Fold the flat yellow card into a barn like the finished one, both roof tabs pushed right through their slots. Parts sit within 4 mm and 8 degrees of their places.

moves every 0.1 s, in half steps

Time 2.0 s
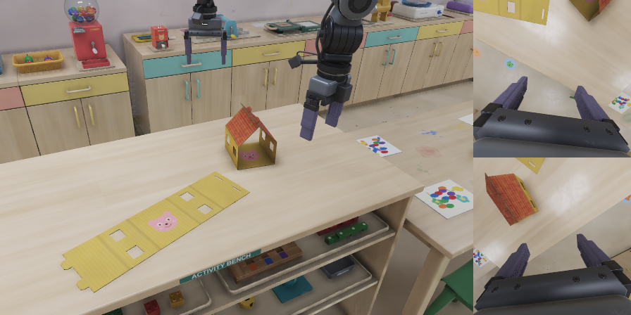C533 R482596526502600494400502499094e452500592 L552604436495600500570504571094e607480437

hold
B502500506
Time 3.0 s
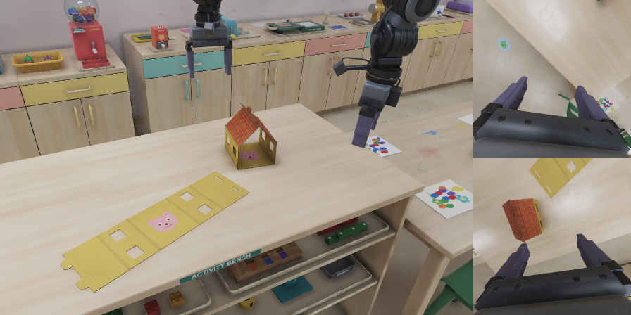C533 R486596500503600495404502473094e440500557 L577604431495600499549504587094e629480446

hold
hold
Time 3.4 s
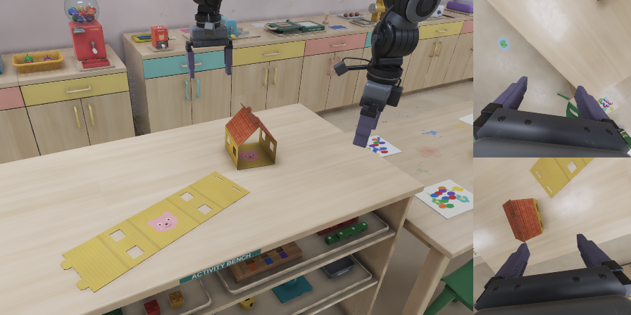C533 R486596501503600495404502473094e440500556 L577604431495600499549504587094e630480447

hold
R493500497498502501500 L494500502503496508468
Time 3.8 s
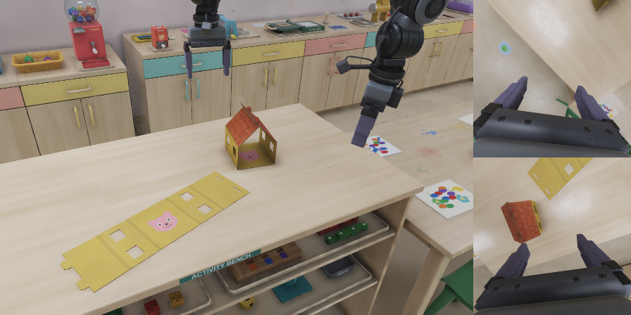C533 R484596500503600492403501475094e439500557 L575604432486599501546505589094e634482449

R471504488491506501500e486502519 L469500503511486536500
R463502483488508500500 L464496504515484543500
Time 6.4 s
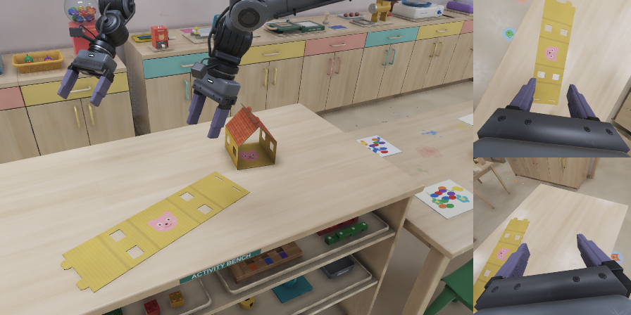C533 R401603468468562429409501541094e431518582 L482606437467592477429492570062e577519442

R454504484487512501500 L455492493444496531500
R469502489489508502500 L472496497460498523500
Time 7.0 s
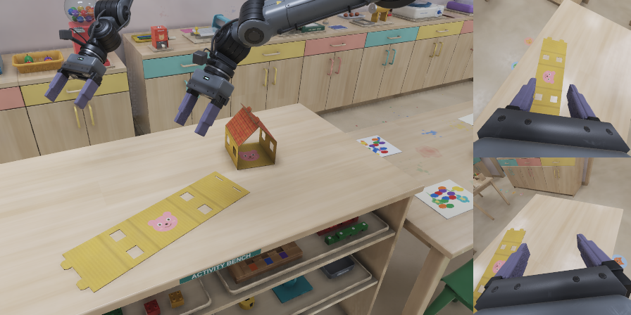C533 R395603465464557426411504546094e434522579 L477604436456577454428500570062e578522443

hold
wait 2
R500504500 L500504500
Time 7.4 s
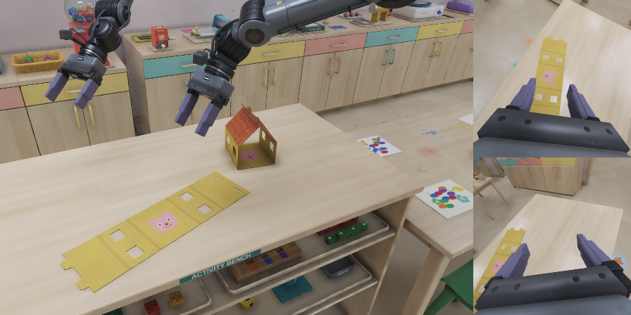C533 R395603465464557426411503546094e433522579 L477604436455577454428500570062e578522443

R500512500e500512500 L500512500e499508498
R500524500e500524500 L498522501e501522497
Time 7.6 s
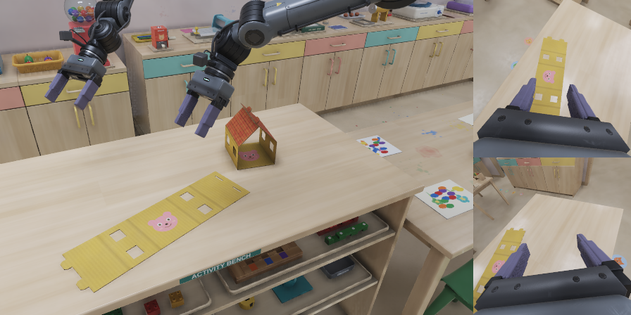C533 R395605465464557426411503546094e434523579 L477606436455577454428500570062e578523443

R500534500e498534501 L498532501e502534499
R500540500e500540500 L500542500e502540499
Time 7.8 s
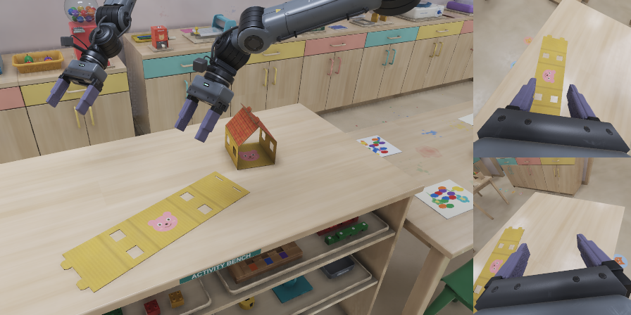C533 R395609465464557426411503546094e434527579 L476609436455577454428500570062e578527443

R500550500e505546497 L500550500e501544502
R500550500e505546497 L500550500e501542502
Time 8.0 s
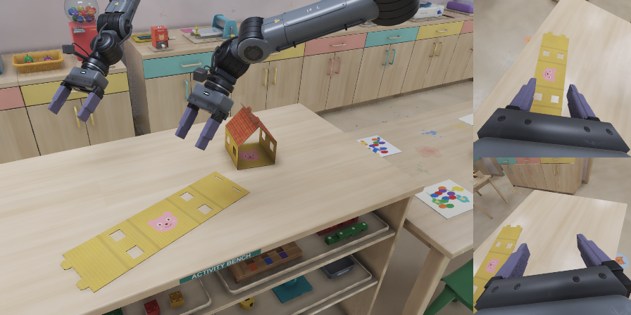C533 R394614465464557426411504546094e434532578 L477615436456577454428500570062e578532443

R501542502e502542499 L501544502e502540499
R500538500e500538500 L500538500e502536499
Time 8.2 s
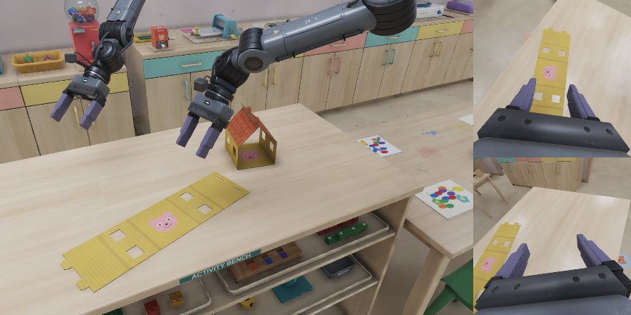C533 R395619465464557426411504546094e434537578 L477620436456577454428500570062e578537444

R499536498e500536500 L498534501e502536499
R500538500e500538500 L500536500e502538499
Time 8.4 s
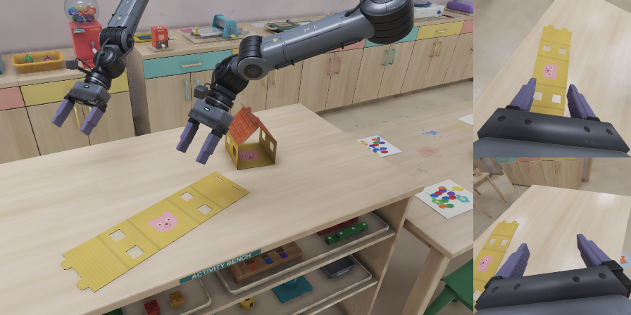C533 R395623465464557426411503546094e435541578 L477624436455577454428500570062e578541443

R500536500e498536501 L500538500e502536499
R500538500e500538500 L500540500e502538499
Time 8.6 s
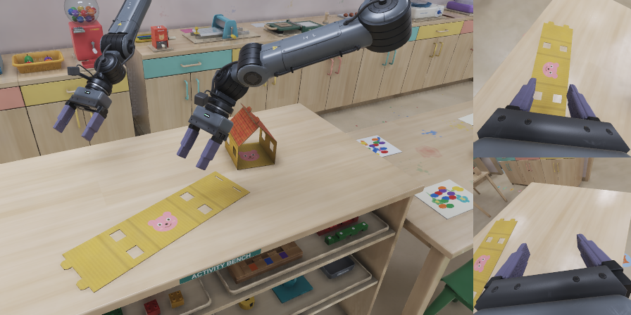C533 R395628465464557426411504546094e434545578 L477629436455577454428500570062e578545443

R500536500e498538501 L500536500e502538499
R500538500e498538501 L500538500e502538499
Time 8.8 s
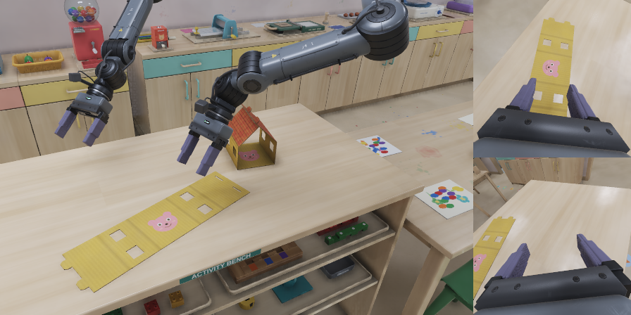C533 R395632465464557426411504546094e434550578 L477633436455577454428500570062e578549443

R500540500e500540500 L499538498e502538499
R500538500e500540500 L500538500e502538499
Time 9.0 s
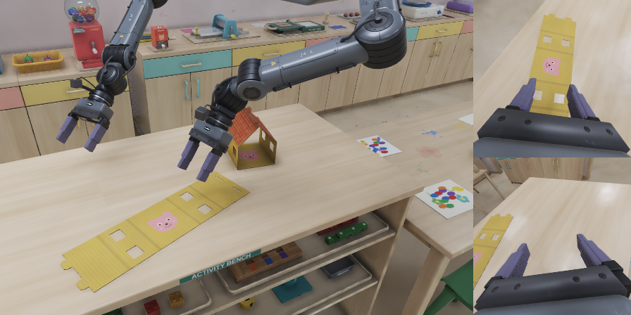C533 R395636465464557426411503546094e434554578 L477637436455577454428500570062e578554443

R500538500e500538500 L500540500e502538499
R500538500e500538500 L500540500e502538499
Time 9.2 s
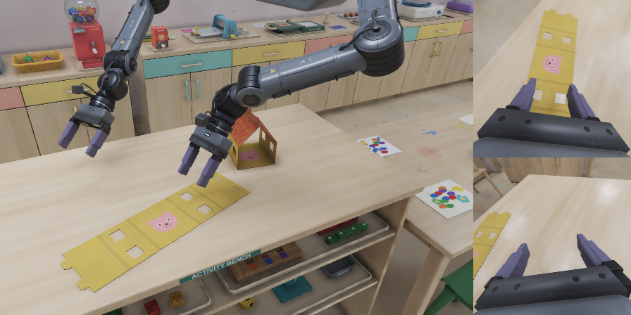C533 R395641465464557426411503546094e434558578 L477642436455577454428500570062e578558443

R500538500e500538500 L498538501e502538499
R500538500e500538500 L500536500e502538499
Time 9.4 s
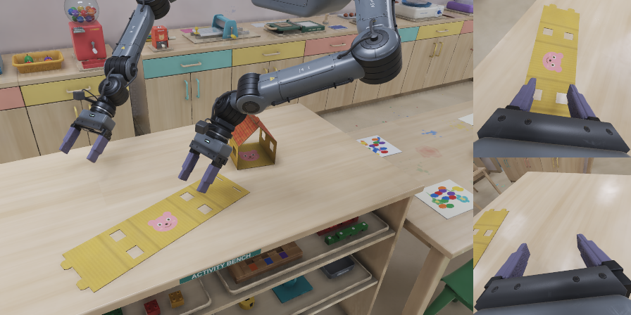C533 R395645465464557426411504546094e434563578 L477646436455577454428500570062e578563443

R500534500e497536502 L500534500e503536498
R500526500e493532504 L500526500e505534497
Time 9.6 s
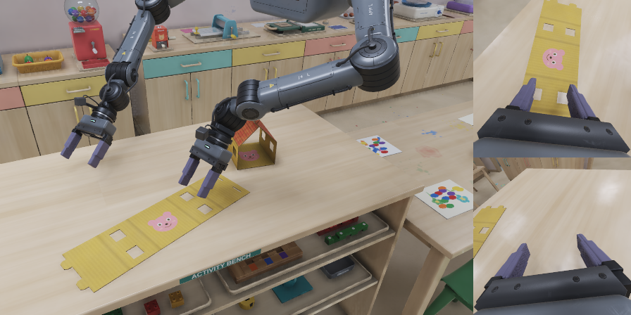C533 R395649465464557426411504546094e434567578 L477650436455577454428500570062e578567443

R498514501e495518503 L500514500e503522498
hold
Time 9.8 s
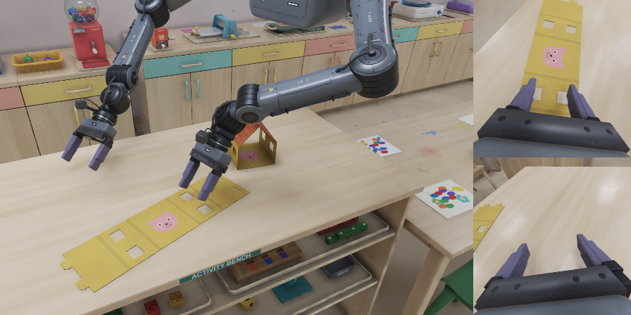C533 R395651465464557426411503546094e433569579 L477652436455577454428500570062e578570443

hold
hold
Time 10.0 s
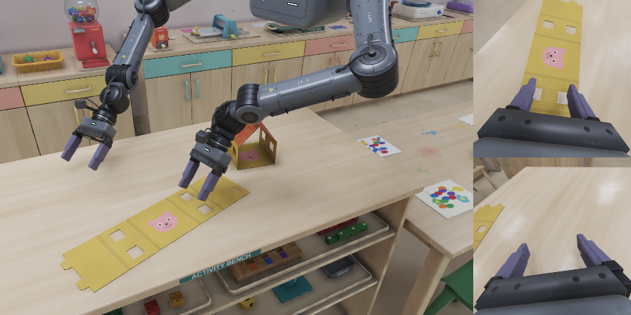C533 R394650465464557426411503546094e433569579 L477652436455577454428500570062e578569443

hold
hold
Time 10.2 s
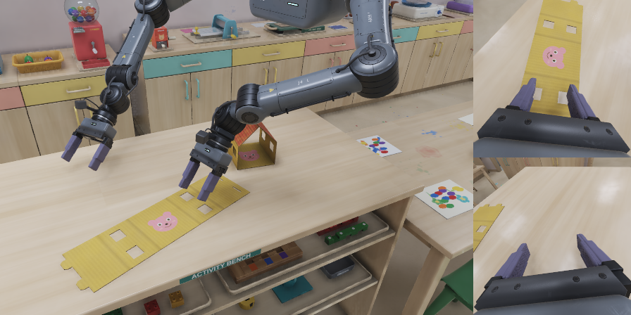C533 R395651465464557426411503546094e433569579 L477652436455577454428500570062e578569443

L498512501
L498524501498500501500
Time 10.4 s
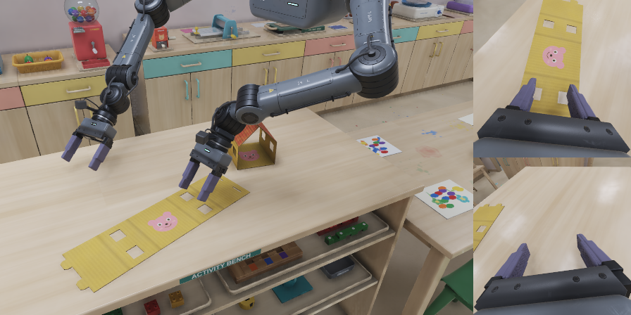C533 R395651465464557426411503546094e434569579 L477653436456577454428500570062e578570443

R500502500 L499530503
L499530503501502502500
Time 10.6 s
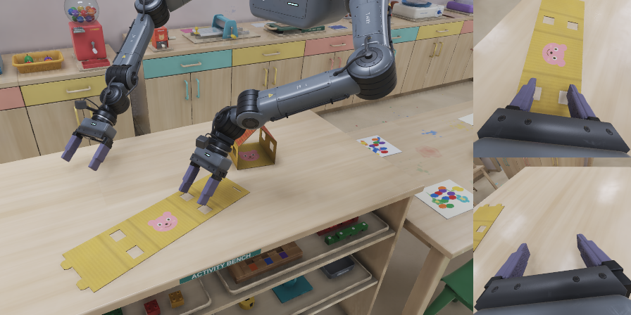C533 R395651465464557426411503546094e434569579 L477656436455576454428500570062e577571444

L499524503
L500514500
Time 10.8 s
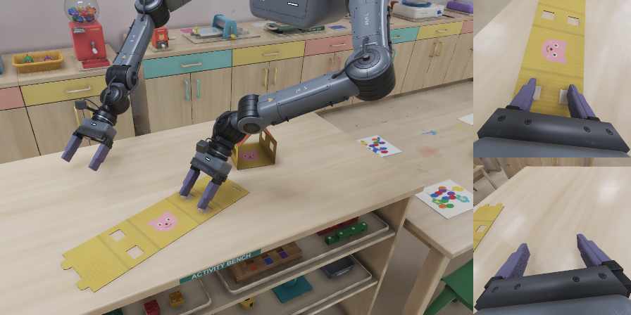C533 R395651465464557426411503546094e434569579 L476659436454576454429500570062e577572444

hold
L500504500
L500504500500500500476
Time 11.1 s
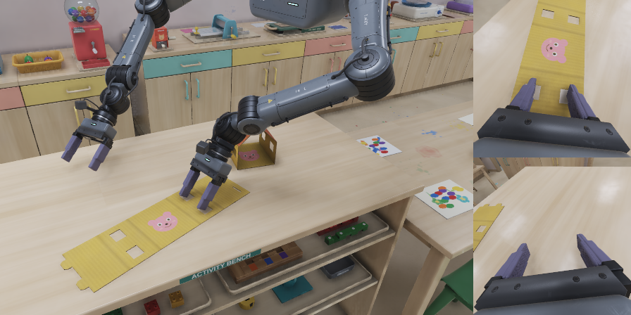C533 R395651465464557426411504546094e434569579 L476659437455576454429500570062e577572445

hold
hold
hold
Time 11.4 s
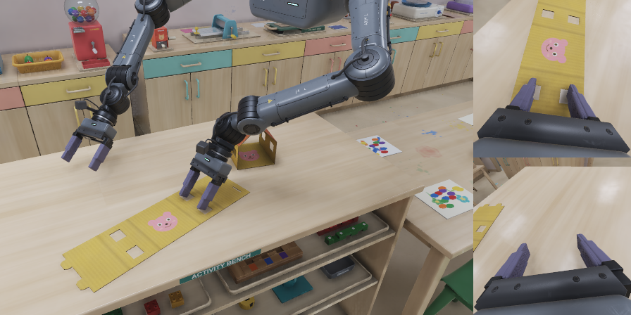C533 R395651465464557426411503546094e434569579 L476659436455576454429500570060e577572445

hold
hold
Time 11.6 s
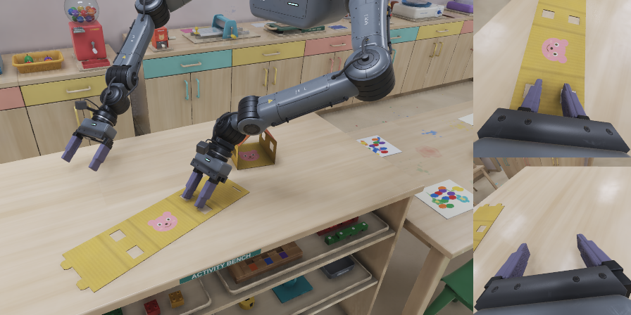C533 R395651465464557426411504546094e434569579 L476659436455576454429500570039e577572445

hold
L497502499500504500500
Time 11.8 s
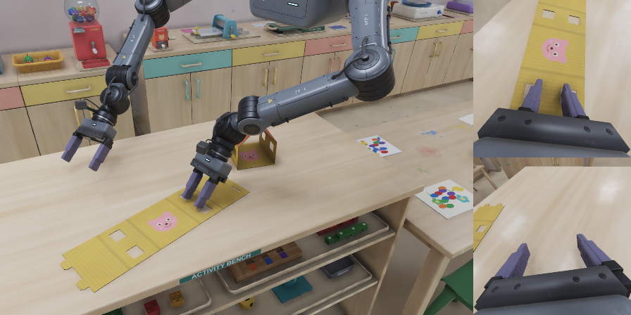C533 R395651465464557426411504546094e434569579 L476659436455576454429500570039e577572445

L493500497500510500500
L489500493500520500500
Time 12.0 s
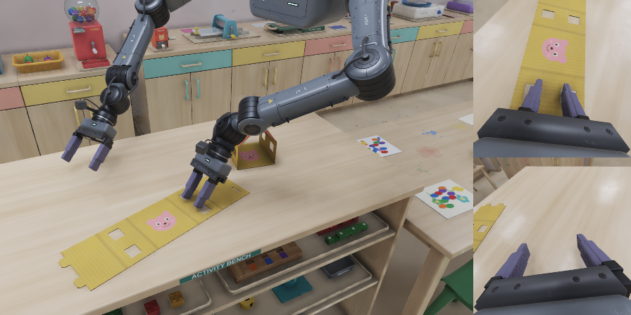C533 R395651465464557426411503546094e434569579 L476659436453576456431500573039e577571444

L484500489500528500500
L483500487500532500500
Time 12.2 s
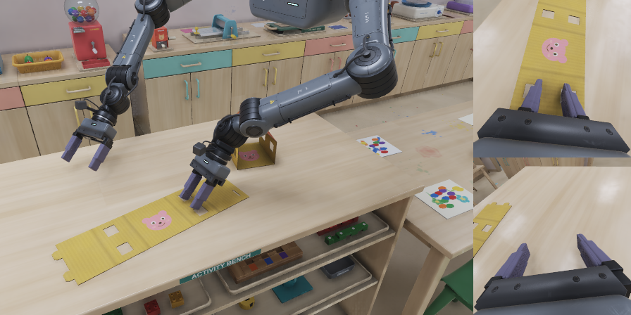C533 R395651465464557426411503546094e434569579 L474659435449576461440500580039e577569443

L481500488500536500500
L481500488501536502500
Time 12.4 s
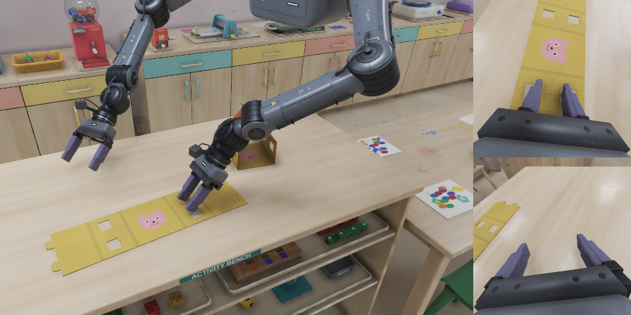C533 R395651465464557426411503546094e434569579 L472659434444577468451500587039e577568442

L483500487501534502500
L484500489500534500500
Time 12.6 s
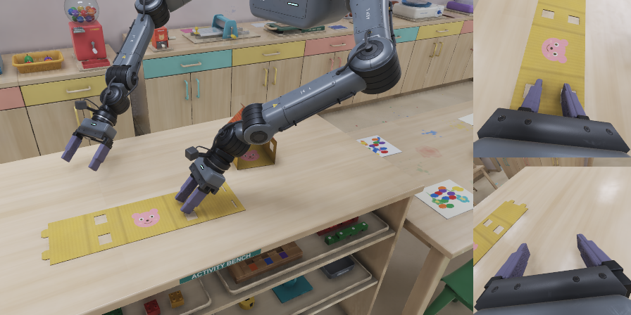C533 R395651465464557426411503546094e434569579 L470659432440576476463500593039e577566442

L482500490500534500500
L480500491500534500500
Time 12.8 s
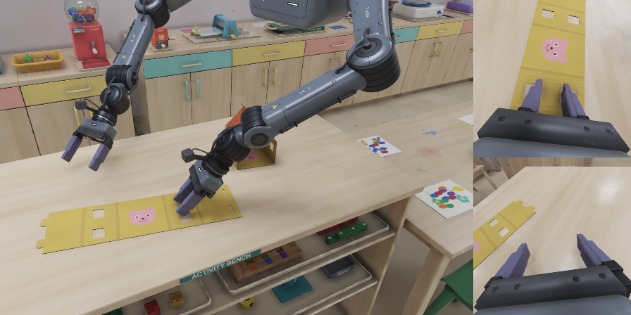C533 R395651465464557426411503546094e434569579 L468659431437576485476500597039e576565441

L480500491500534500500
L482500490500534500500
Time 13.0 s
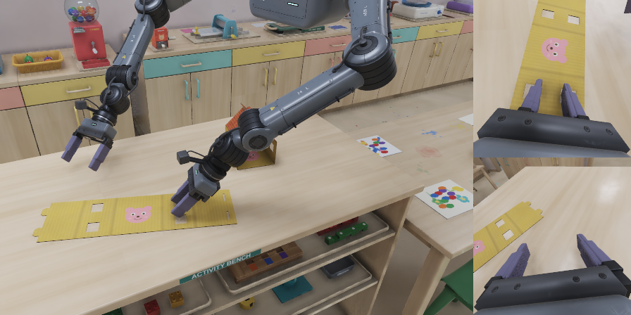C533 R395651465464557426411503546094e434569579 L466659430436576493489500599039e573564441

L484500489500534500500
L484500489500534500500
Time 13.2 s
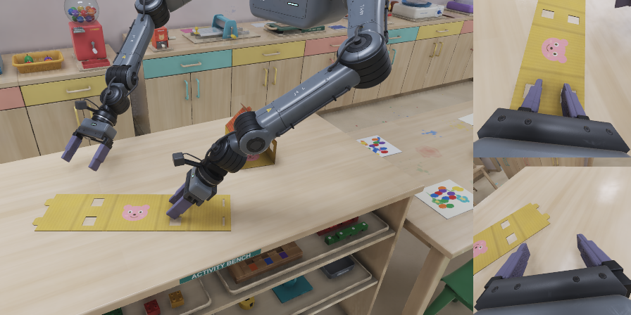C533 R395651465464557426411503546094e434569579 L464659429436576502502500600039e570563442

L484500489500534500500
L482500490500534500500
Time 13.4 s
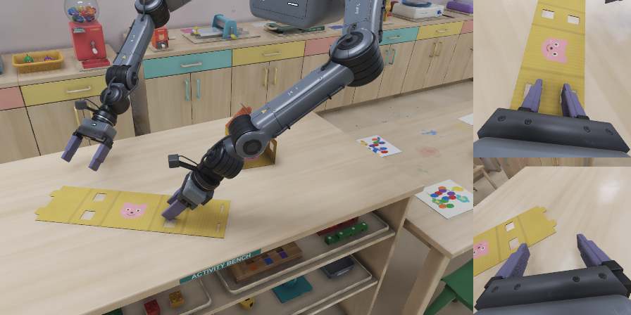C533 R395651465464557426411503546094e434569579 L462659428436576510516500599039e565563443

L484500489500534500500
L484502489500534500500
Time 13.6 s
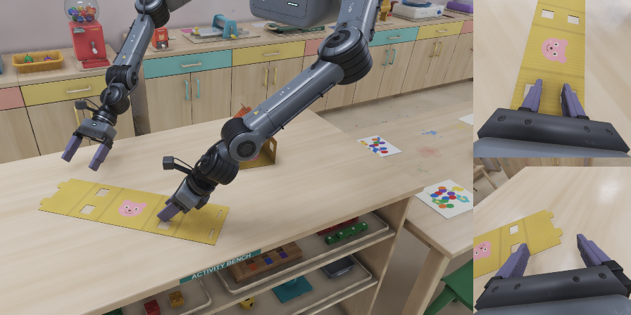C533 R395651465464557426411503546094e434569579 L460659426438576519529500596039e559562444

L485500491500530500500
L489500493500522500500
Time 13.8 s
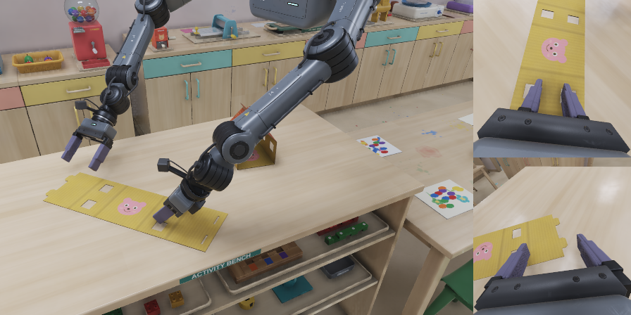C533 R395651465464557426411503546094e434569579 L459659425441576526540500592039e552563448

L492500498500514500513
L497500499
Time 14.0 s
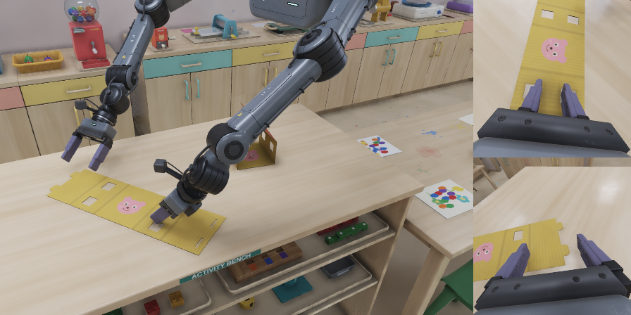C533 R394651465464557426411503546094e434569579 L458659425443576530546500589039e548564450

L500500500500502500500
hold
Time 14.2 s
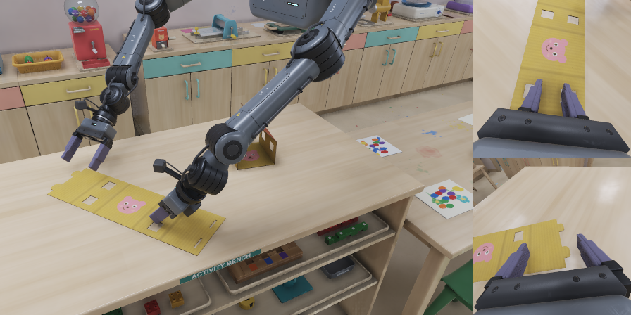C533 R395651465464557426411503546094e434569579 L458659425443576530546500589039e548564450

hold
hold
